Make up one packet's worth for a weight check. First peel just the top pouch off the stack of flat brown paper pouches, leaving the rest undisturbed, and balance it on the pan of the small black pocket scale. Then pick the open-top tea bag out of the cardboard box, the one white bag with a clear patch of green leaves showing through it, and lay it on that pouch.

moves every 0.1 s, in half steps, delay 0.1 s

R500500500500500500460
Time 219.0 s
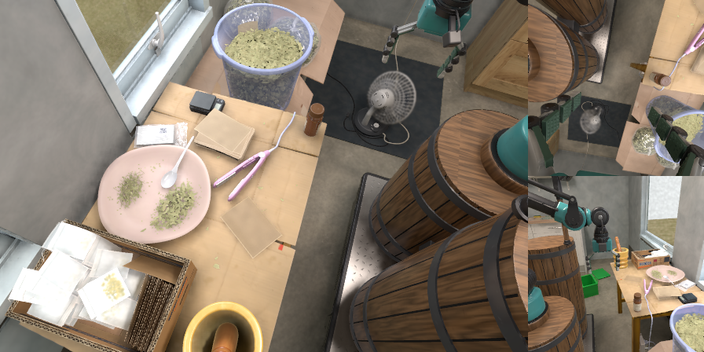C563 R592634392500600500405500532116

R490504501500498503460
R474510507500496508460
R451520515499492514500
R431528519500486521460
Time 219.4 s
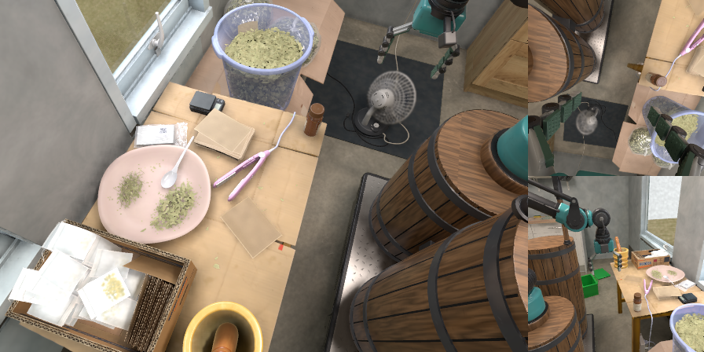C563 R588635393496600500405496530112

R417536524500484527460
R410538525498484531460
R405538526498482531460
R405538526500482533460
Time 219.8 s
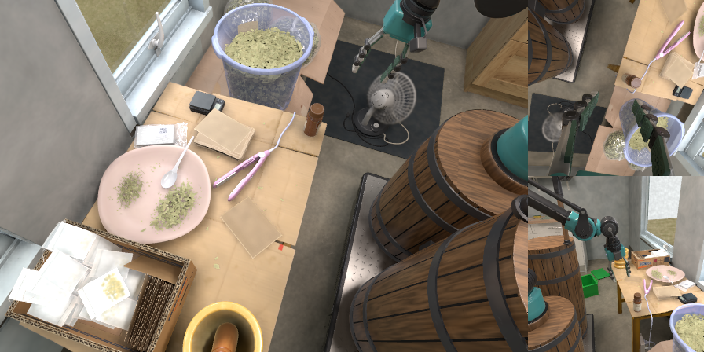C563 R570644399477597497404478519058

R407540528500482533473
R407540528500482533500
R404538528500482533500
R405538526500482533500
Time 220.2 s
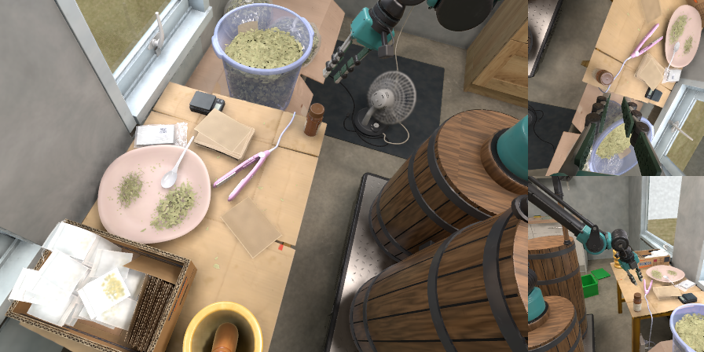C563 R549653405456589492410456506024

R407540525500482533500
R407540525500482533500
R407542522498482531500
R408546518500482530500
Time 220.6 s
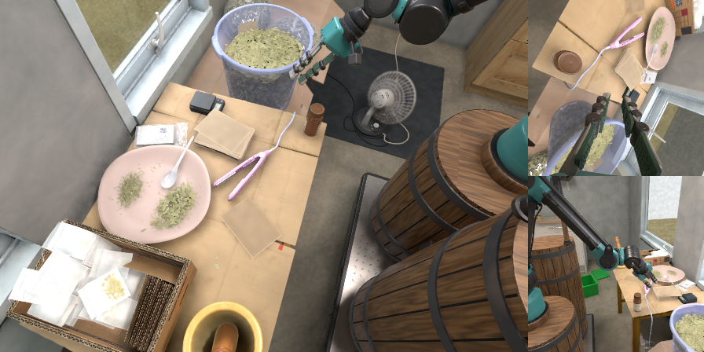C563 R529661410437577485423436495024

R410550514499484528500
R412554510499484525500
R413558506500486524500
R416560500499488523500
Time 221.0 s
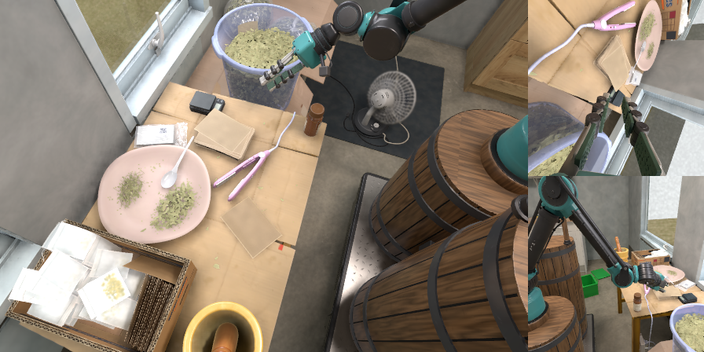C563 R509673414426563476439422487024

R425560495499488520500
R435560488499490517500
R451550488499494511500
R468536488500496506500
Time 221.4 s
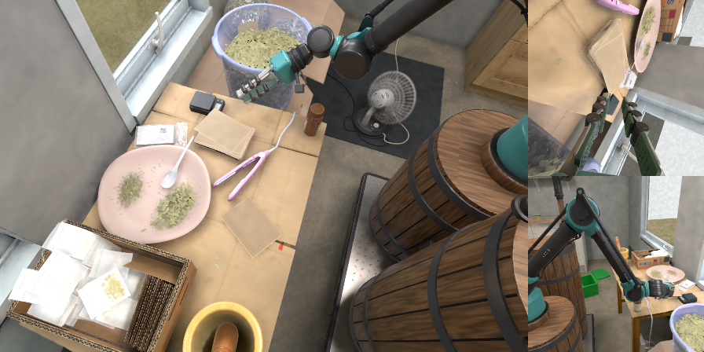C563 R493687412420552470451414483024

R483520494500498503500
R494506497
hold
hold
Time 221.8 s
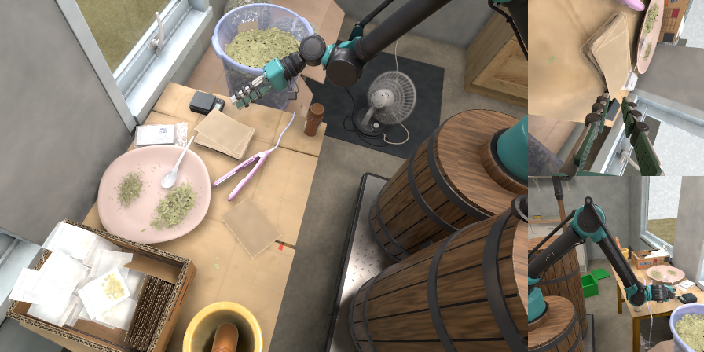C563 R490691411419550469453413482024

R501498499
hold
hold
R501496499
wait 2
R500500497
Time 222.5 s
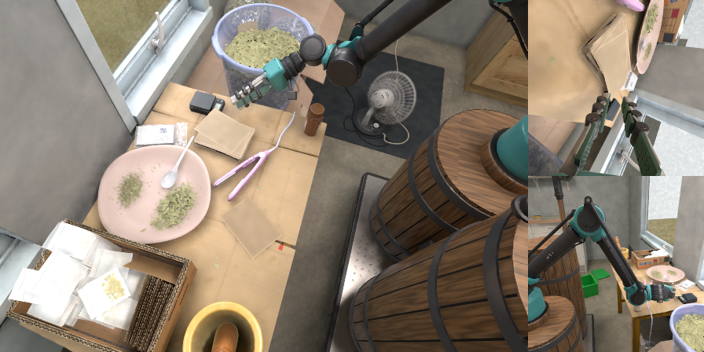C563 R490690411419550469453413482024

R494510497
R487520498501498501500
R485528498
R482530498500498500500
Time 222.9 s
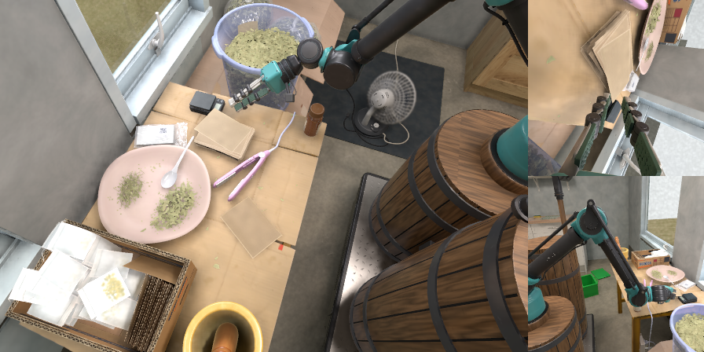C563 R488694411419550468454413482024

R479526495
R478520493500498500500
R478512490
R478504490
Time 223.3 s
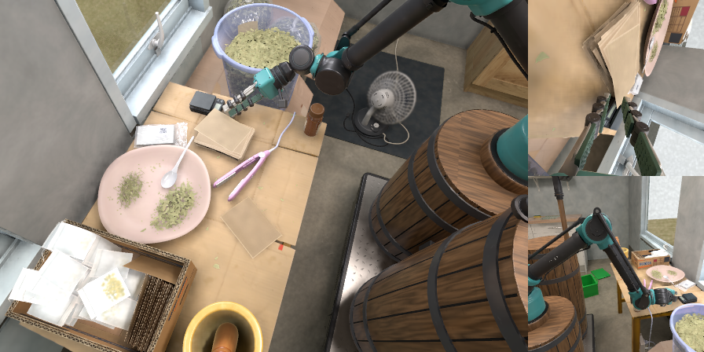C563 R483699410420550467454413481024

R478498490
R481498491
hold
R499498499
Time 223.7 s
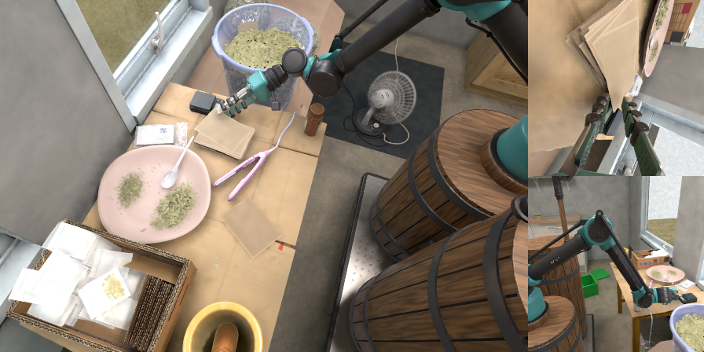C563 R478700408420550467454413481024

hold
R500496500500500500476
hold
R501498499
hold
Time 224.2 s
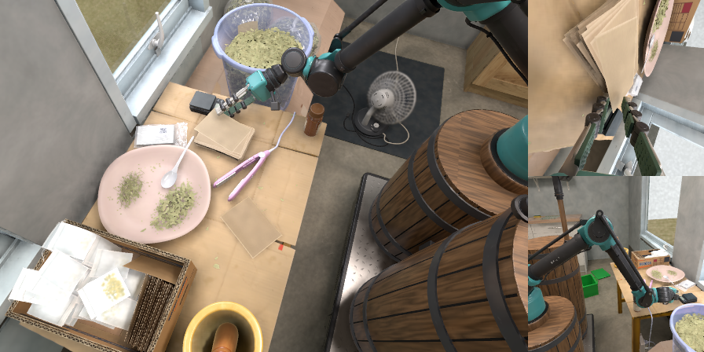C563 R478700408420550467454413481023

hold
hold
hold
hold
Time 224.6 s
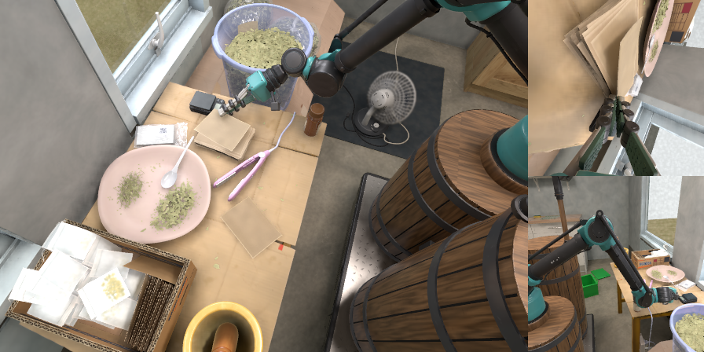C563 R478700408420550467454413481001

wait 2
R500482500
R499466499500500503500
R496452496498500507500
R493448495495500513500
R494456497495500513500
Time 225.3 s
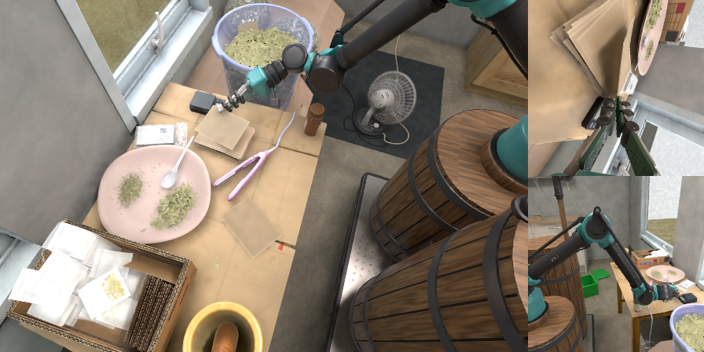C563 R478694408419548467456412481001

R496468498495500510500
R497482497495500507500
hold
hold
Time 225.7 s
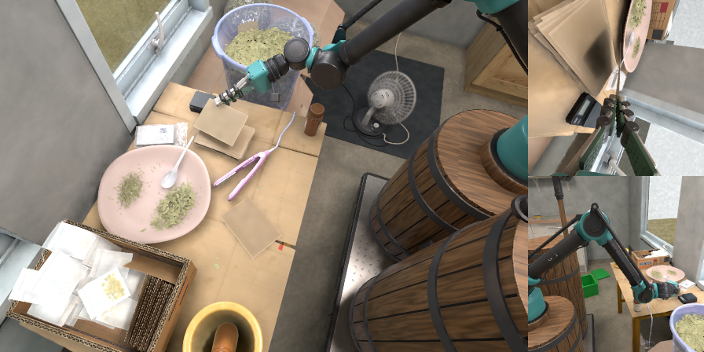C563 R476687407416541465462409485001

hold
hold
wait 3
R498496507500506500500
R498494515501512499500
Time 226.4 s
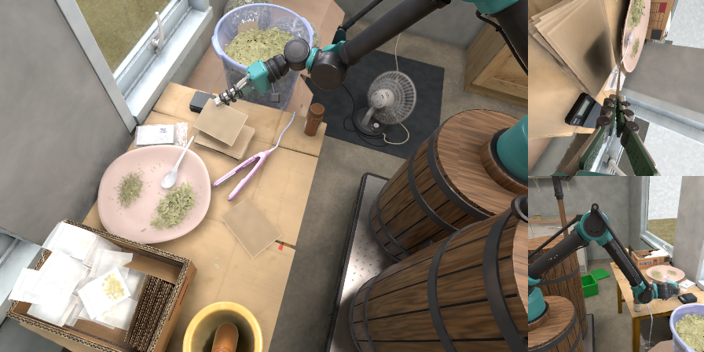C563 R476687407415541466462409485001

R496494522502520496500
R493492528500526494500
R491492532499530493500
R493492534500530492500
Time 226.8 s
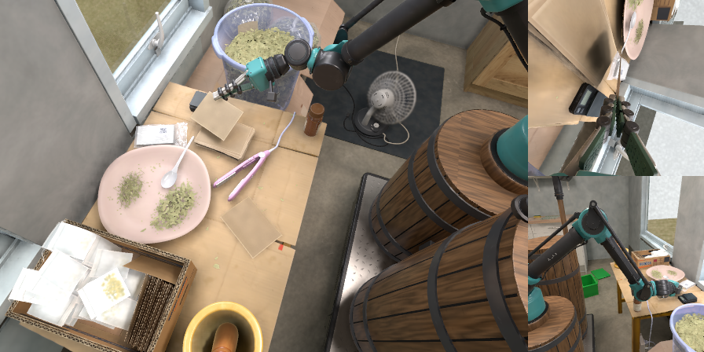C563 R475686413413544479457410491001

R491492532502530493500
R491490532502530493500
R493490534500530494500
R493492534500530494500
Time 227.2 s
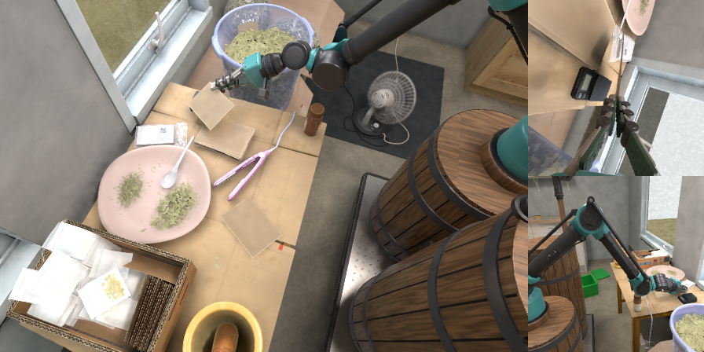C563 R473685420413549499451413501001

R493492531502530493500
R493494531502528493500
R494504529500526494500
R496518525502522496500
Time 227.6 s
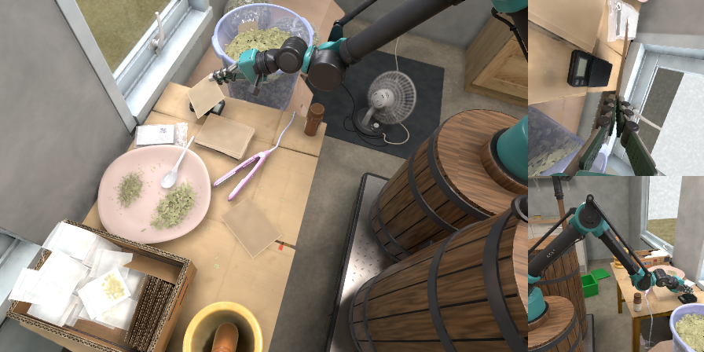C563 R471684428417553517448415511001

R496530514501514499500
R498536504500506500500
R501536501
R503536500
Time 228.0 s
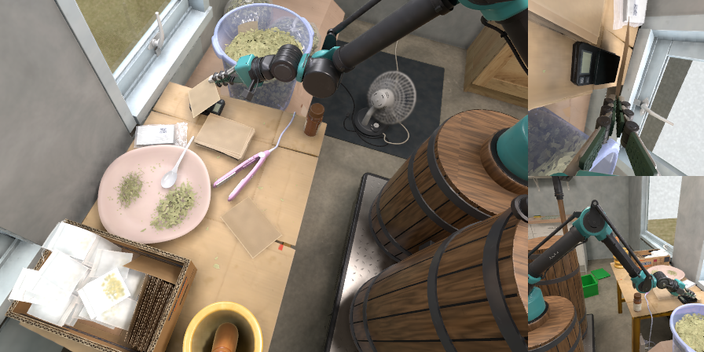C563 R470691430419554524448416516001

R501532499
R501526499500500497524
R501514499
R501504499500500500500
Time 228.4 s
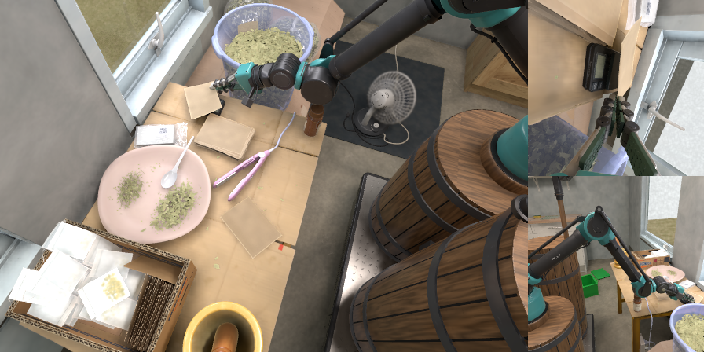C563 R470698430420555524448416516001

hold
hold
hold
hold
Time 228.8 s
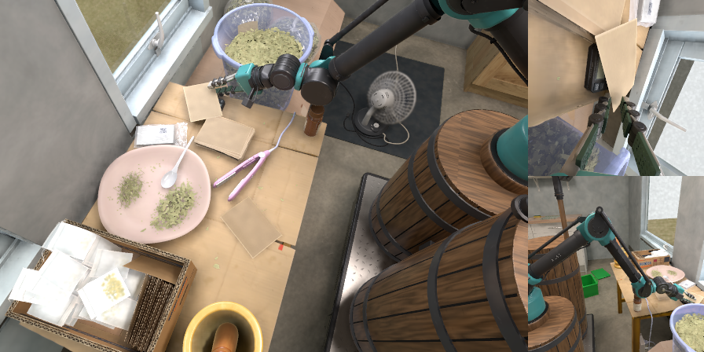C563 R470698430420554524448416516024

hold
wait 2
R517496495499500499500
R534492490499500496500
R542480484499500496500
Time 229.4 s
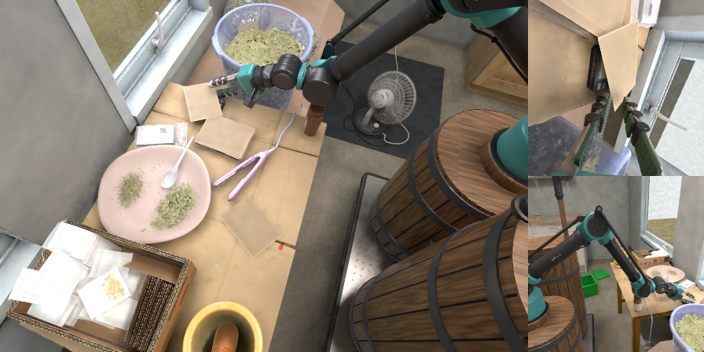C563 R473698430420555524447417516025

R541466479497496494500
R534438472499492493500
R524414464497490494504
R513412445496488493500
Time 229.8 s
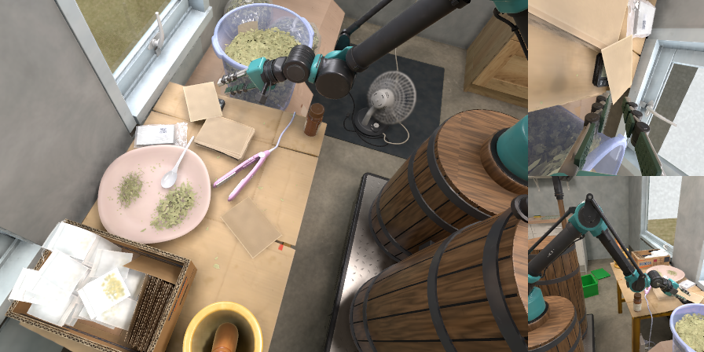C563 R480688424422559520443419515025

R502422428496486493500
R489442410496484493500
R477462400497484494500
R468478396497486494500
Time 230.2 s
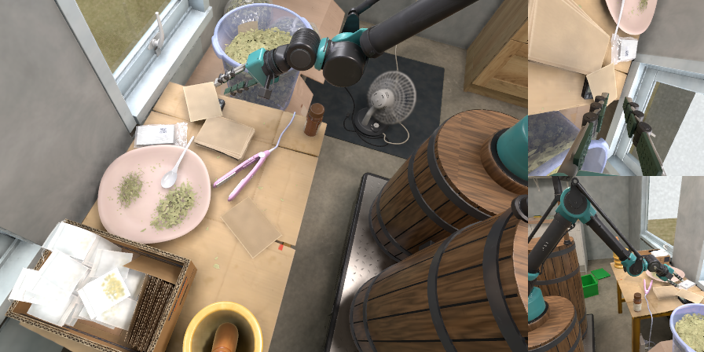C563 R479674408424564510436424511029

R464486395496486496500
R464490395496486496500
R464492395497486494500
R466492394496486493500
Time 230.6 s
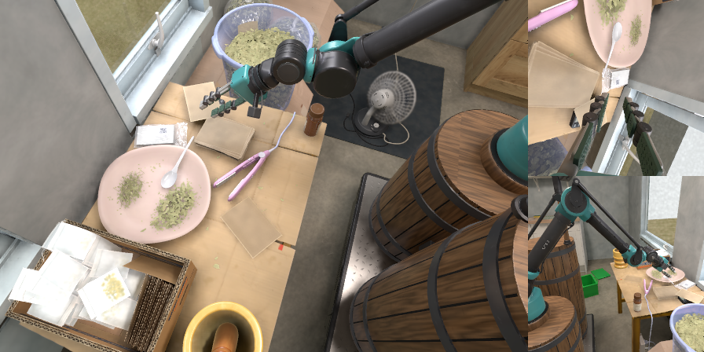C563 R471671385427568501432427506029

R466492394495486494500
R466492396496486496500
R466492396497486494500
R464492395496486493500
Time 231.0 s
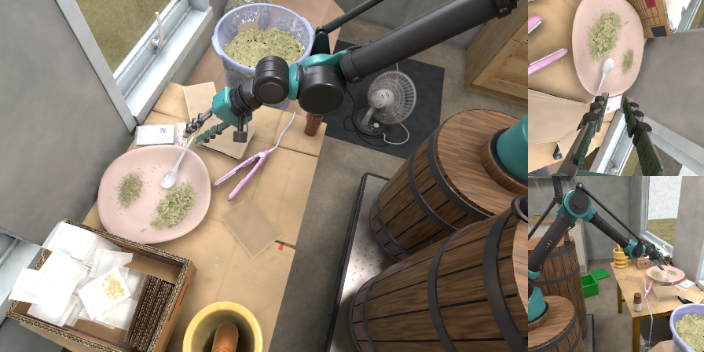C563 R463670363430571493428430501029

R464492395496486493500
R466490396496486496500
R467490395496486496500
R467492395496486496500
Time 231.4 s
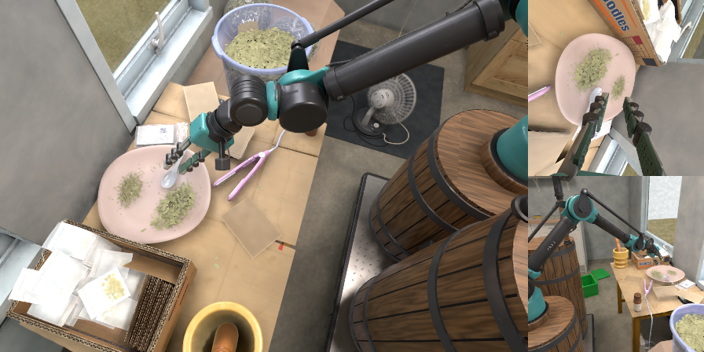C563 R455668340436575484425434495029

R464492395496486496500
R464492395496486493500
R466490396496486493500
R466492396496488496500
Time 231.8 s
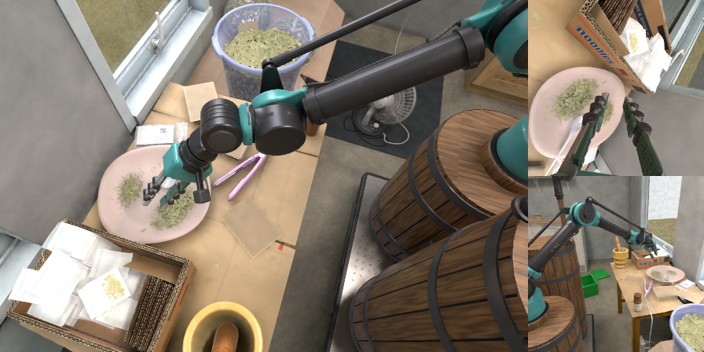C563 R447667317442578476422438489029

R464494395496488496500
R466496396496488496500
R467500398497490497500
R468506402496492498500
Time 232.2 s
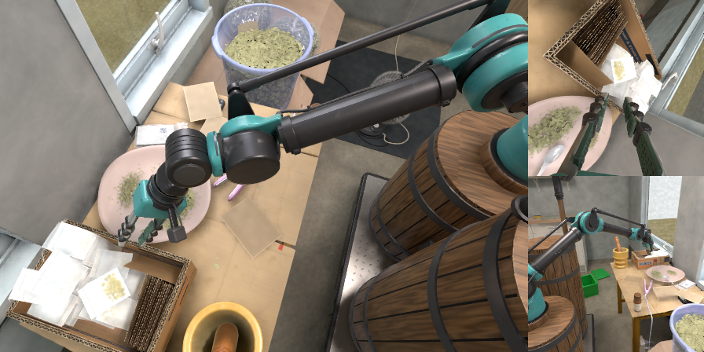C563 R439666295448580469421442483029

R470510411496494498500
R478508431497496500500
R487506455499496501500
R494502478
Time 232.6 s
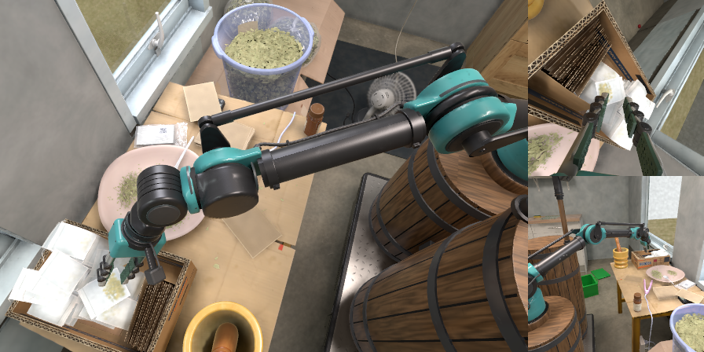C563 R433668278451580466420443481029

hold
hold
hold
hold
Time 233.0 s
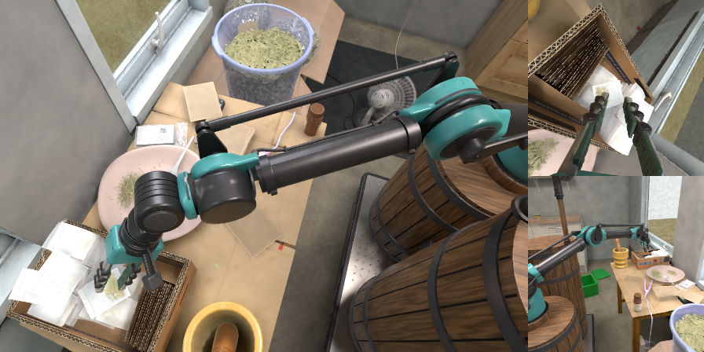C563 R432669276451580465421442480029

hold
hold
R500498503
hold
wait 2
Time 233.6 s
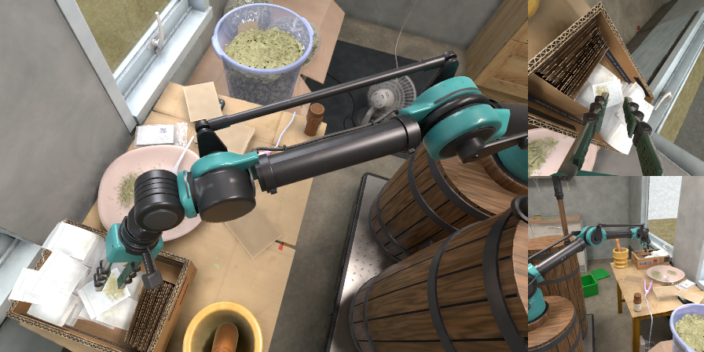C563 R432669277450580465421442480029

R501510499504496502500
R501524501510492505500
R501544504514488506500
R500558506517486506500
R500558506513488505500
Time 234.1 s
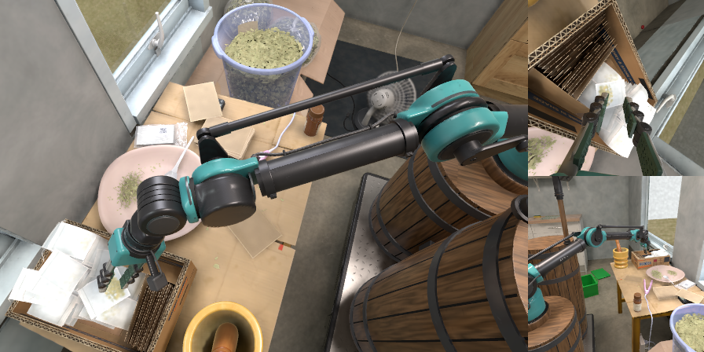C563 R432674277450580468424441472029

R501548504507492502500
R499538501
R499528496
R499520490
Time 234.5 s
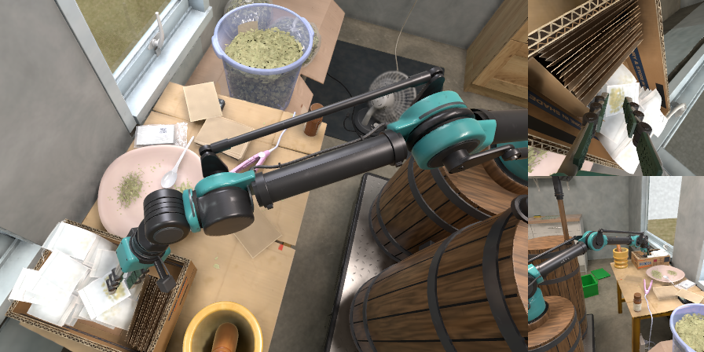C563 R432686278450581469427442464029

R497516484
R495514483
R496510487501500501500
R499504493
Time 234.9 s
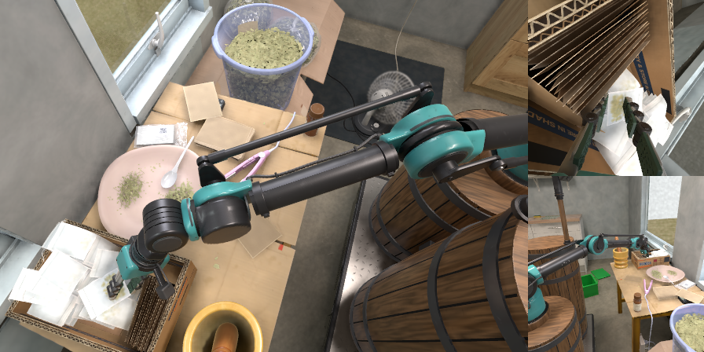C563 R431690275451581469427442464029

hold
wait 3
R501498499
R503498497
hold
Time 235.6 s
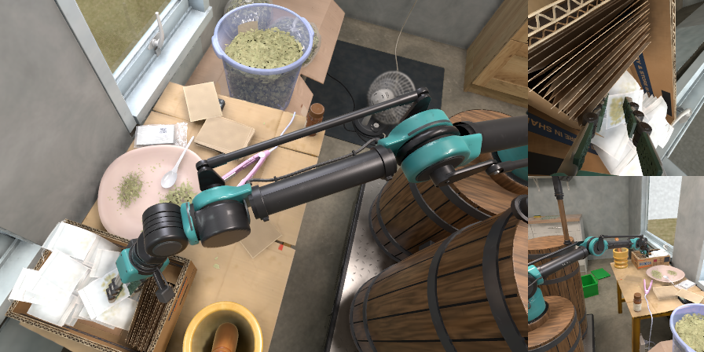C563 R430691274450581470427442464029

hold
hold
R500498500500500500471
hold
hold
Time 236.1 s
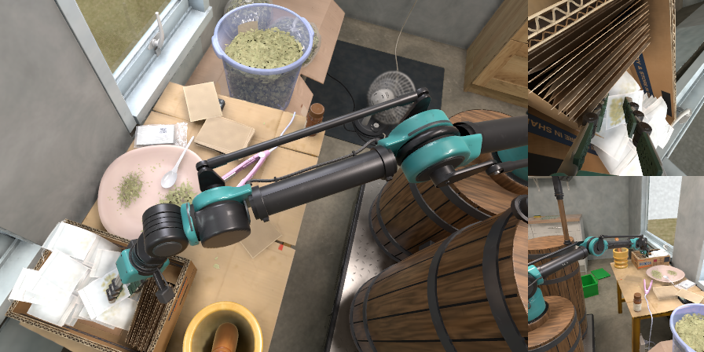C563 R430691274450581470427442464029

hold
hold
hold
hold
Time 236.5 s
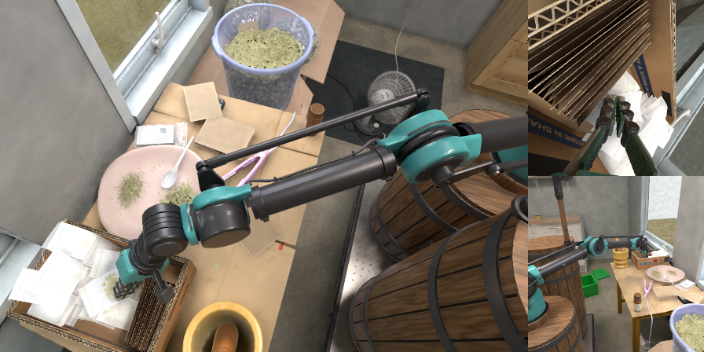C563 R430691274450581470427442464001

hold
hold
hold
hold
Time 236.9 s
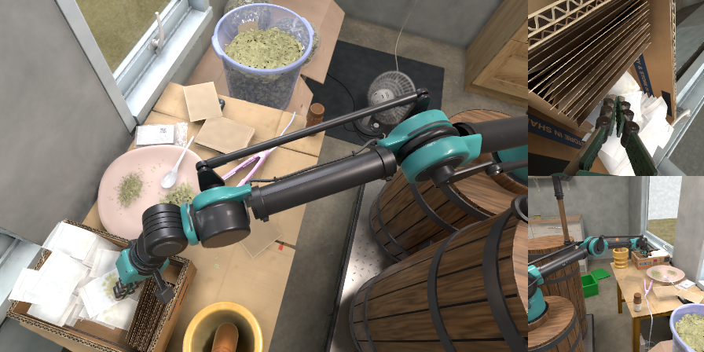C563 R430691274450581470427442464001

R503478500497502506500
R503458500494506511500
R504444502491508517500
R507436502488508519500
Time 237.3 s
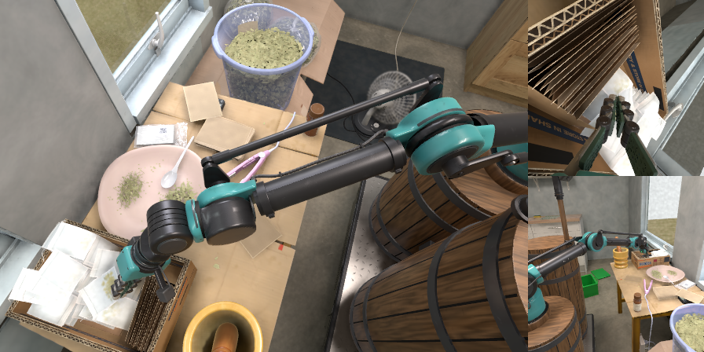C563 R430685274445577469429437468001

R507430505486510523500
R507428507483512526500
R508430509484512528500
R508434509485510525500
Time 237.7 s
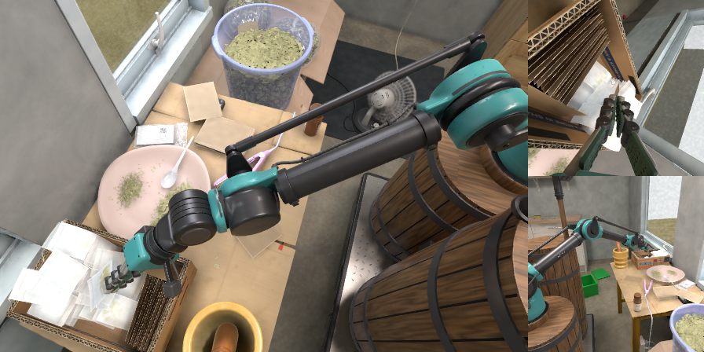C563 R432671276430563466440422481001

R507448507488508519500
R504466504491506514500
R501482501
R501492499500502503500
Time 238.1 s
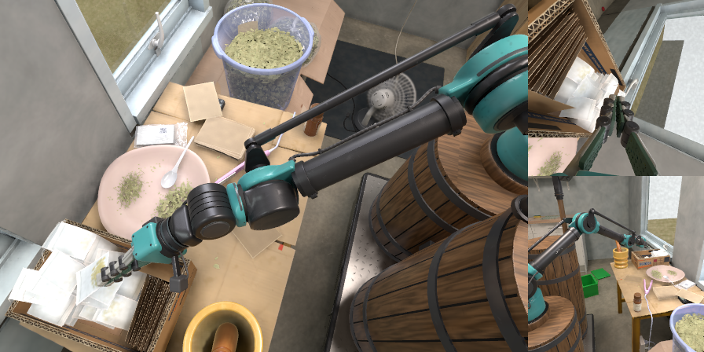C563 R433661277421550466450414490001

hold
hold
hold
hold
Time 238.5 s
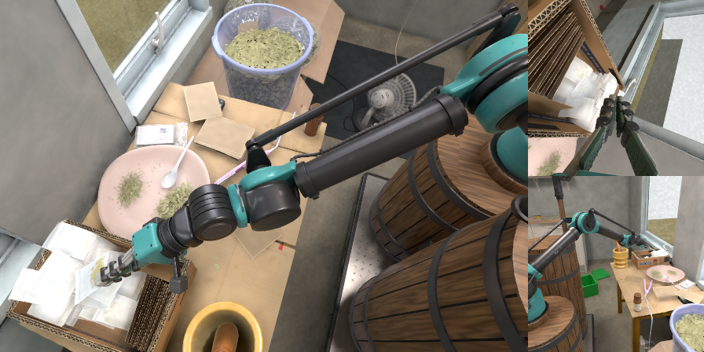C563 R433661277420550466450414490001

hold
hold
hold
hold
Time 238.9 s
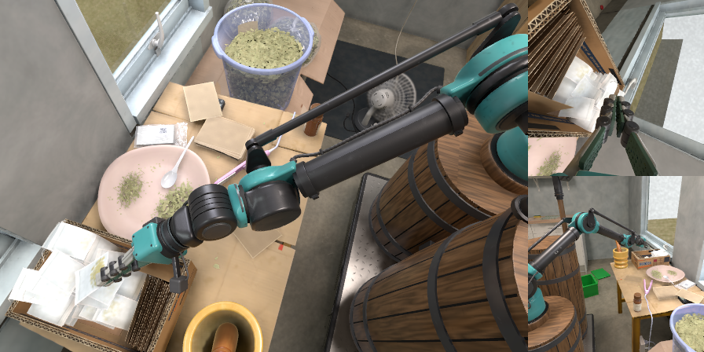C563 R433661277420550466450414490001

hold
hold
hold
hold
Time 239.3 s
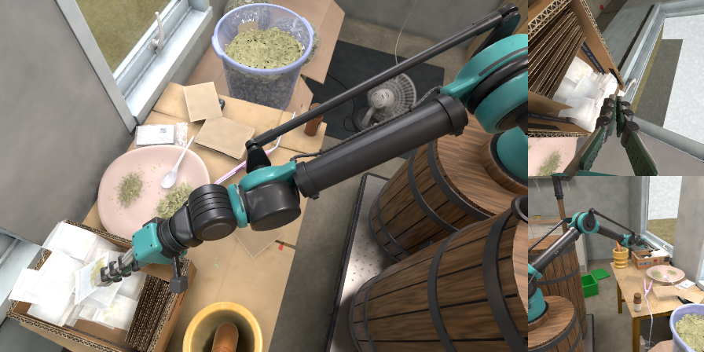C563 R433661277420550466450414490001

hold
hold
hold
hold
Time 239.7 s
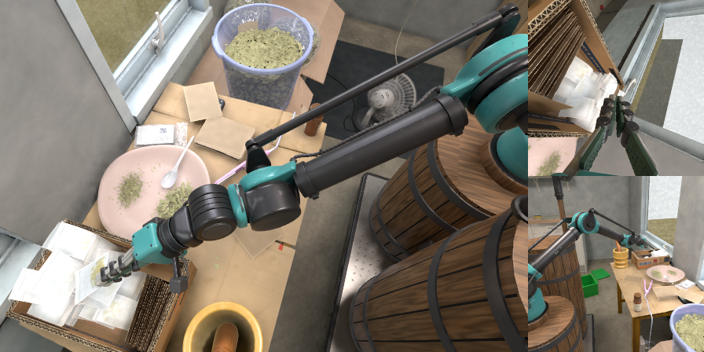C563 R433661277420550466450414490001

hold
hold
hold
hold
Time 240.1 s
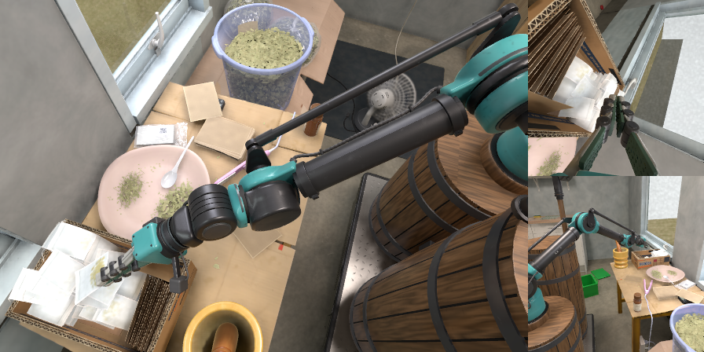C563 R433661277420550466450414490001

hold
hold
hold
hold
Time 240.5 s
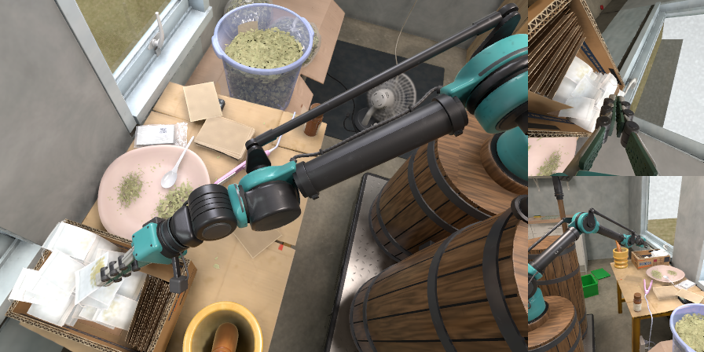C563 R433661277420550466450414490001

hold
hold
hold
hold
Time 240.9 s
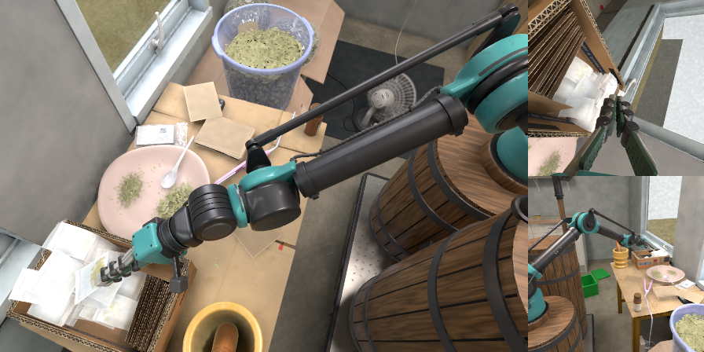C563 R433661277420550466450414490001

hold
hold
hold
hold
